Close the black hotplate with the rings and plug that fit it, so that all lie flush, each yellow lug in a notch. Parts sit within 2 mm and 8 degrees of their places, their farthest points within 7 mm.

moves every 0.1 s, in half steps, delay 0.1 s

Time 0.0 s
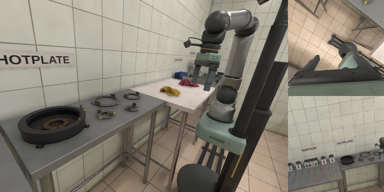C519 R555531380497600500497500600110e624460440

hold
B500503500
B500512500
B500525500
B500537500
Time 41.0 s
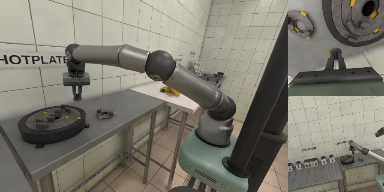C519 R414566409481594528417500444012e509512360

R495484471500430500500e526456501
R495484469500430500500
R493490468500430500500
R495490471500432500500
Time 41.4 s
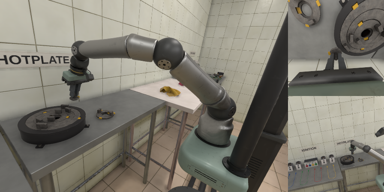C519 R412563402469594514458500409012e514502361

R493492468500432500500
R493496468500430500500
R493496468500430500500e496494532
R495496469500430500500e491502529
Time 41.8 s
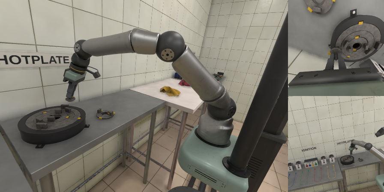C519 R411562395466594497509500400012e517496368

R496500467500432500500
R495500469500432500500
R496500467500430500500
R495500469500430500500
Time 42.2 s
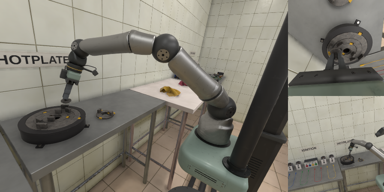C519 R410561388473594480559500419012e514498375

R495500469500432500500
R496502467500432500500
R494506462500434500500
R492510462498442500500
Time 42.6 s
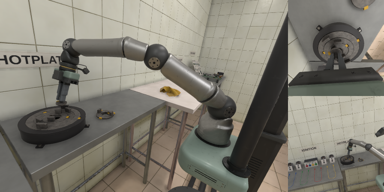C519 R409562380487594470592500460012e507507383

R492520462498462500500
R494528464500484500500
R497528473500494500500
R498524487
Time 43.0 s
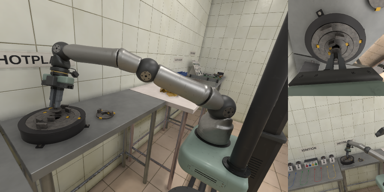C519 R408566373495594467599500483012e500521386

R500514498
hold
R500498500
hold
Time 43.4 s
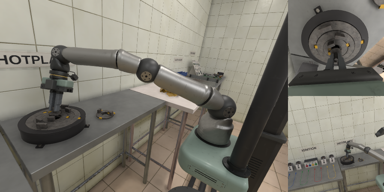C519 R407569372495594467599500484012e500521385

hold
R500506500
R500514500
R500516500
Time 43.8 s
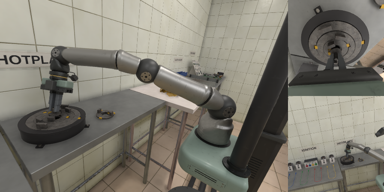C519 R407571372495594467599499484012e500521385

R500512500
R500512500
R500510500
R500510500
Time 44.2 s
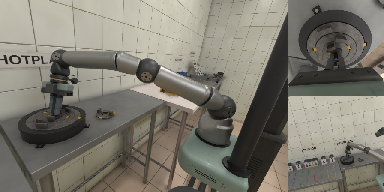C519 R407574372495594467599500484012e500521384

R500508500
R500504500
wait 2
R500502500500500500510
R500500500
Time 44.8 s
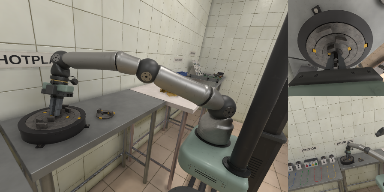C519 R407575372495594467599500484012e500521384

hold
hold
hold
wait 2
R500492500
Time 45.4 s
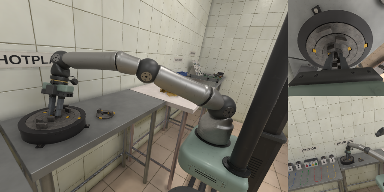C519 R407575372495594467599500484022e500521384

R502480502
R503466505
R505458505
R515452505503502507500e528442479
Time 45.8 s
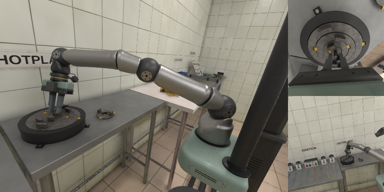C519 R408571372495594467599500484022e501520385

R527448507508502514500e554398459
R542446505511504520500e578378449
R549456509514504525500
R556462506514504525500
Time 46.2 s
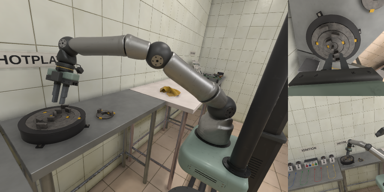C519 R413560373485595471598510482022e511501377

R556470506513504520500
R546482504510504514500
R532490502
R514498500
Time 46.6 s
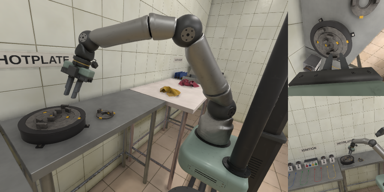C519 R425553374469593480594527481022e530482371

R504500501500500500500
hold
hold
hold
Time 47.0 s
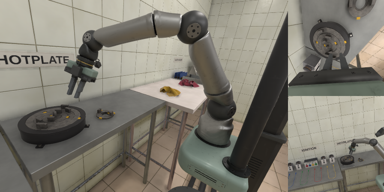C519 R427552374468593481594528481022e533480371

hold
hold
hold
hold
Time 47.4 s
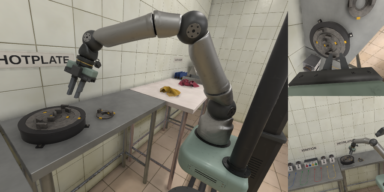C519 R427552374469593481594528481022e533480371

hold
hold
hold
hold
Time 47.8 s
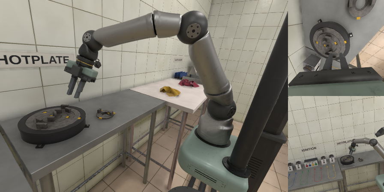C519 R427552374469593481594528481022e533480371

done
